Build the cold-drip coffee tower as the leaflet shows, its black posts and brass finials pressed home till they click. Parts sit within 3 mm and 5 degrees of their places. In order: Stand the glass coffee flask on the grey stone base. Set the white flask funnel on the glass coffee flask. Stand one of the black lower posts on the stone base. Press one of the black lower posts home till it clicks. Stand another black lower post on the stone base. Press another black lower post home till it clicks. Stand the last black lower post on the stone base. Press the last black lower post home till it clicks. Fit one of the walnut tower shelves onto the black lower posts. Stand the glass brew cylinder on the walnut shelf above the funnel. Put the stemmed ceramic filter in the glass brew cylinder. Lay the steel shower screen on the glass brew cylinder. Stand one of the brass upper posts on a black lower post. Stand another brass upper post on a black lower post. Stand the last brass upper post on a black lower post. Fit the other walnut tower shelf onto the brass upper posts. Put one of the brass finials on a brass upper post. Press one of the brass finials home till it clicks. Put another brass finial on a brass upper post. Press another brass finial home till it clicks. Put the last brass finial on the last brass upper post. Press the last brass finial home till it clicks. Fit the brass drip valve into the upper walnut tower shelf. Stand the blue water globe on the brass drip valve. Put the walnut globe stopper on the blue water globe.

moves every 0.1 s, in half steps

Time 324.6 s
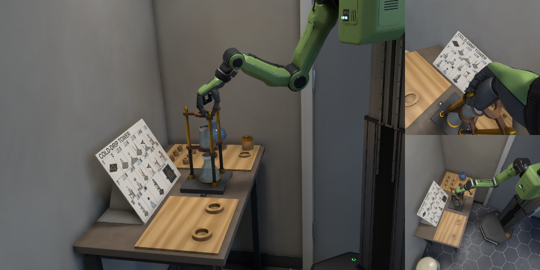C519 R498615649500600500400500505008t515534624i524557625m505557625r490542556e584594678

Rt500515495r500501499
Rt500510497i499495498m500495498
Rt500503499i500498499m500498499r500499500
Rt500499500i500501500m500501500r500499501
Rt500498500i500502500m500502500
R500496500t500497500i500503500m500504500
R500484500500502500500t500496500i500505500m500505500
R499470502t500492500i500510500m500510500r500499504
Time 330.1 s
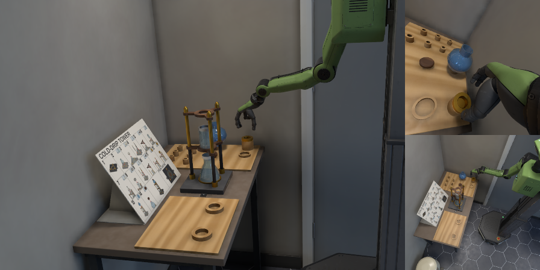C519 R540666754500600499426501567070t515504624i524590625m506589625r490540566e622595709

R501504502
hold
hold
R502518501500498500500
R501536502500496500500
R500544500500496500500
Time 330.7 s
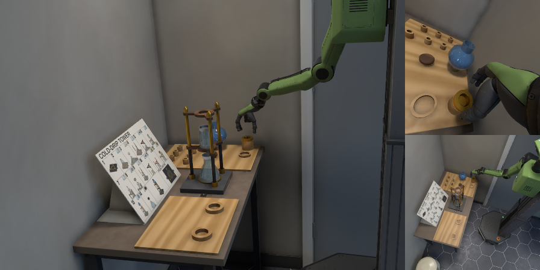C519 R540671754500600500425500566070t515504624i524590625m506589625r490540566e620594709

R498544501
R500538500500498500500
R500524500
R502512501
hold
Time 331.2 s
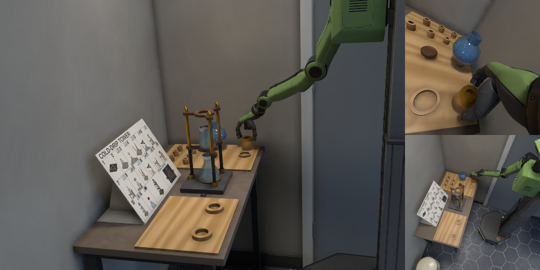C519 R540679754500600500424500565070t515504624i524590625m506589625r490540566e614592710

hold
hold
Rt500506500i500495500m500496500
Rt500507500i500494500m500495500
Rt500507500i500494500m500495500
Rt500506500i500494500m500495500
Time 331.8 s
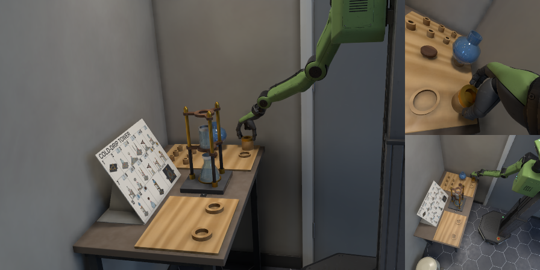C519 R540679755500600500424500565059t515511624i524584625m506585625r490540566e614592710

Ri500495500m500495500
Rt500499500i500495500m500495500
Ri500495500m500495500
Ri499500500m500495500
Rm500495500
Rt500502500i500499500m500499500
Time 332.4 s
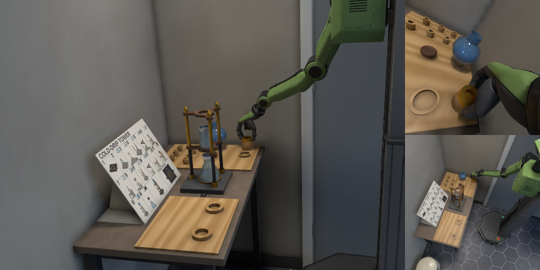C519 R540679755500600500424500565052t515510624i523579625m506576626r490540566e614592710

Rt501510500i500495500m500497499r500501499
Rt501517499i500491499m500493498r500500497
R501496498t501521497i499490498m500490497
R498482499r500500497
R498464499500502500500t502521496i499488498m499488497r500500497
R498448499r500500497
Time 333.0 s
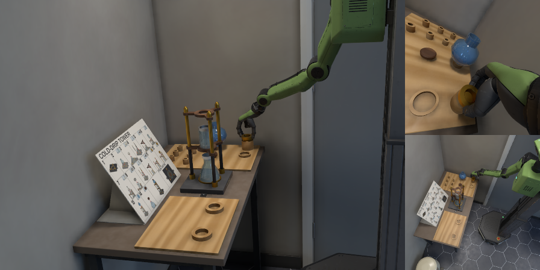C519 R540675755500600500424500565048t515514624i524577625m506576625r490540561e617593709

R501442498500504500500r500500497
R497436497500504500500
R491430495500504500500t501522497m500490498r500501498
R488416493500504500500
R486404492500504500500
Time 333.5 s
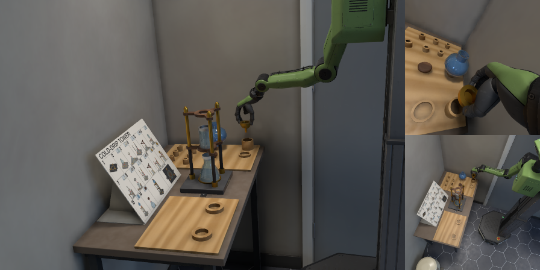C519 R538656754500600500427500568048t515513624i524576625m506575625r490541558e624595710

R487400494500506500500m500490497r500501498
R485398496500508500500
R484396500500508500500
R482396504500508500500r500502499
R482396506501508498500
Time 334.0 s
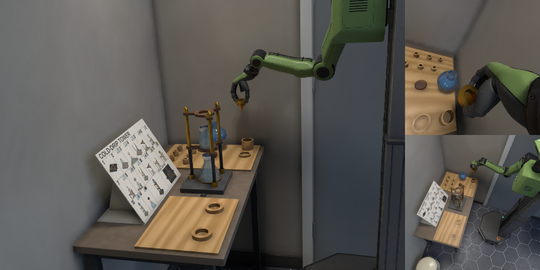C519 R535628754500600500432499573048t515513624i524576625m506575625r490542556e621593713

R482400506501508498500
R484404506500508500500
R486412507500508500500
R488428505
R493444504500504500500
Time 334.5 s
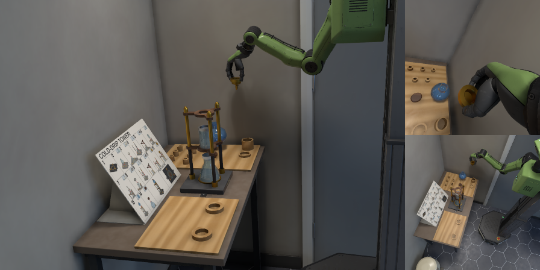C519 R531604755500600500437500577048t515513624i524576625m506575625r490544555e611587719

R495462503
R498474501500502500500
hold
hold
R501498498
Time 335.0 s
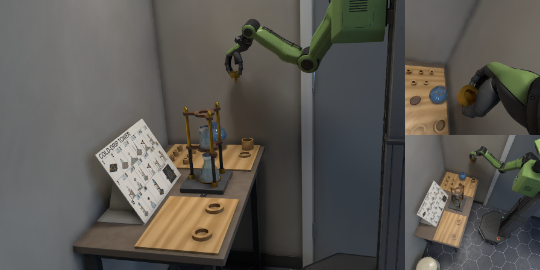C519 R530598756500600500438500579048t515513624i524576625m506575625r490544555e608585720

hold
R499498498
B500500505
B499500514
B497500526
R499498498500500500500 B496500537
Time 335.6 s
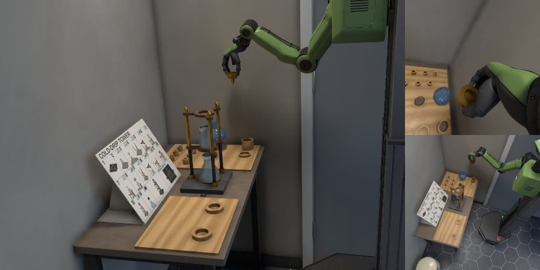C519 R525598751500600500435500576048t515513624i524576625m506575625r490544555e605585718

R499498496 B496500546
B495500554
B495500562
B494500568
R499498498 B493500572
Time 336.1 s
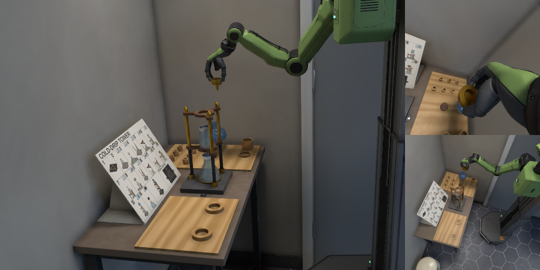C519 R506598722500600500420500560048t515513624i524576625m506575625r490544555e591585708

B493500576
B493499578
B493499579
B493499577
Rt500522496i498489498 B493499574
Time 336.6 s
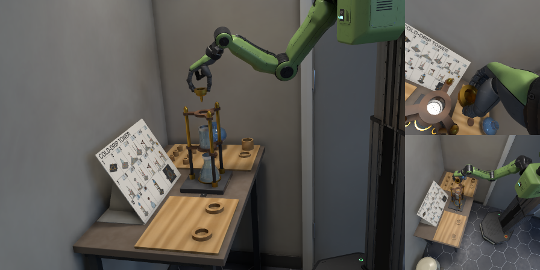C519 R490598678500600500406500534048t515513624i524576625m506575625r490544555e575585689

B493500571
B494500565
B495500558
R500500500 B496500550
B496500541
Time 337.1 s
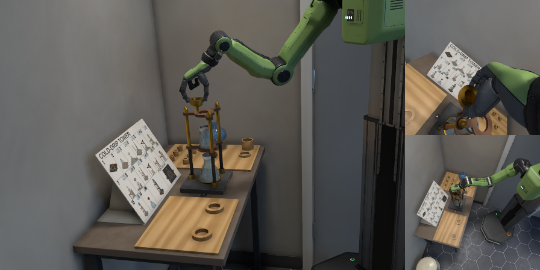C519 R487598640500600500401500511048t514513624i523576625m506575625r490544555e567585671

B497500532
R501498502 B498500522
B499500510
hold
hold
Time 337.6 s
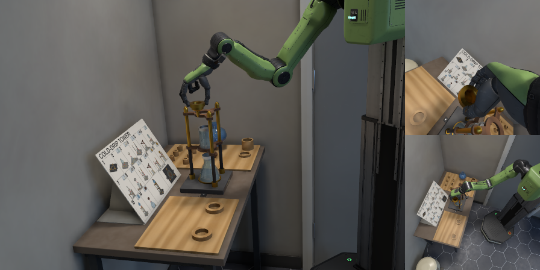C519 R488598629500600500400500504048t514513624i523576625m506575625r490544555e566585666

R500498515500506500500 B500500500
R500496531499514502500
R500496548499522502500
R500494560500528500500
R500494568500532500500
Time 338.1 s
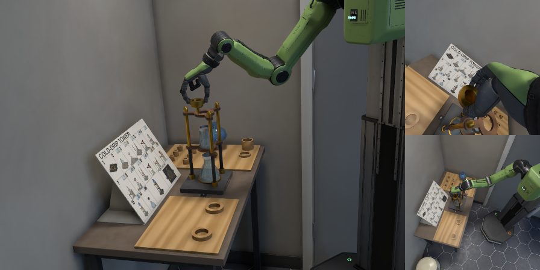C519 R487597639499600499402499519048t514513624i523576625m506575625r490544555e565584673

R502496571500536500500
R508496570500536500500
R513498568500536500500
R518502565500536500500
R517504558502532501500
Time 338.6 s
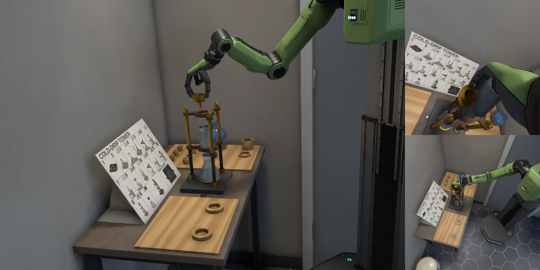C519 R490598658499600499414499551048t514513624i523576625m506575625r490544555e566581685

R514506547502528499500
R511508538501524498500
R507510527501518498500
R504508518501512498500
R502502509501506498500
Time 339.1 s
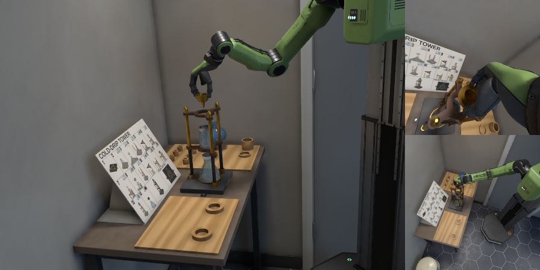C519 R492600667500600500426500568048t514513624i523576625m506575625r490544555e567580691

hold
R500498500500500500500
hold
R501500498
R502512499500498500500
R502524499500496500500
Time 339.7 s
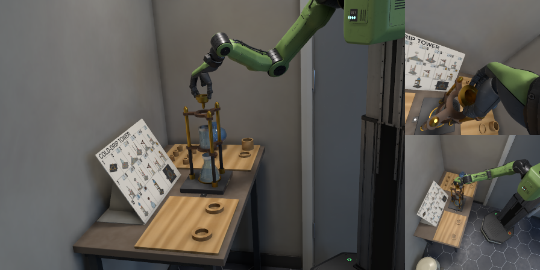C519 R492602667500600500426500568048t514513624i523576625m506575625r490544555e567580691

R502528501500496500500
R500528500500494500500
R501526498500494500500
R501526498500494500500
R501526498499494502500
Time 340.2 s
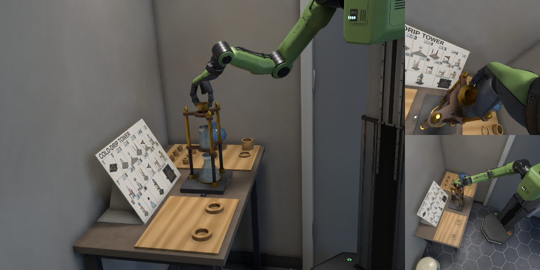C519 R492610667500600500423500564048t514513624i523576625m506575625r490544555e571582692

R501526498499492502500
R502526499500494500500t502522496m501490497
R500522500500494500500
R500512500
hold
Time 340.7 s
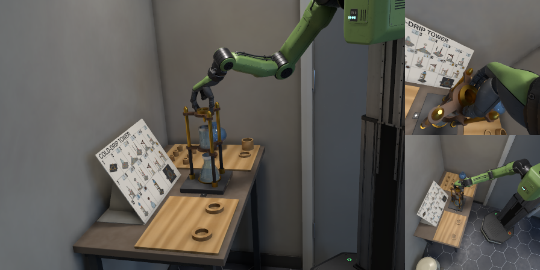C519 R492615667500600500420500560048t514513624i523576625m507576625r490544555e574584693

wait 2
Rt501511499i499494500m500495499
Rt500499500i500499500m500499500
Rt500499500i500501500m500501500
R500500500500502500500t500498500i500503500m500503500
R500488500500504500500t500497500i500504500m500504500
R498474499500506500500t500493500i500508500m500510500r500499503
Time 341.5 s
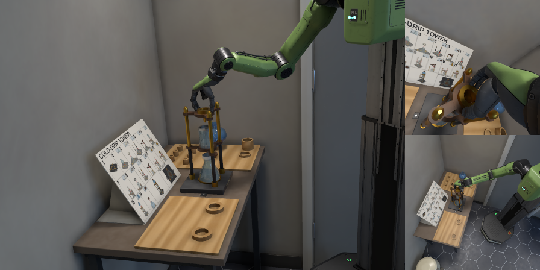C519 R493614667500600500421500561054t514510624i524579625m507579625r490544555e573584693

R498464501501510498500t500493500i500510500m500511500r500497506
R495462503501510498500t500496500r500497506
R493466504501508498500r500498506
R494476507500508500500m499501500r500500505
R497488505t501501500
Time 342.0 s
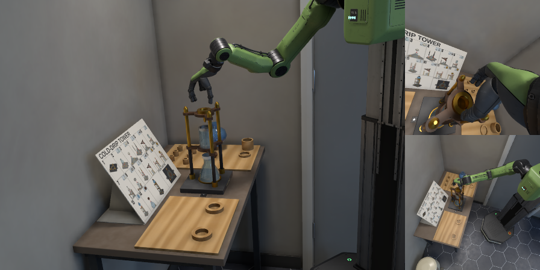C519 R491606668501600500426500567071t514504624i524589625m507589625r490540564e568581691

Rr500500502
hold
hold
B501500497
B504500488
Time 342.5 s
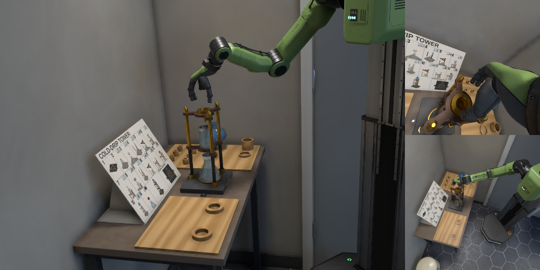C519 R491605669500600500427500568070t515504624i524589625m506589625r490540566e568581691

B507500474
R499500502 B511500461
B515499450
R499500502500500500500 B518499440
B519499434
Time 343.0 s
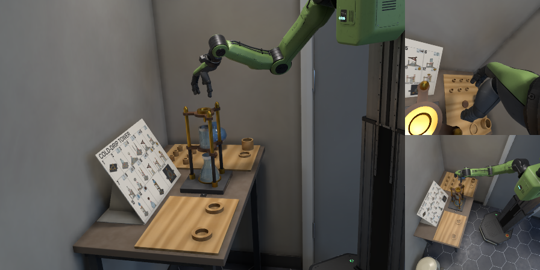C519 R493605695500600501440500580070t515504624i524589625m506589625r490540566e572581701

B521499429
R500500500 B522498426
B522498425
B521499430
B519499435
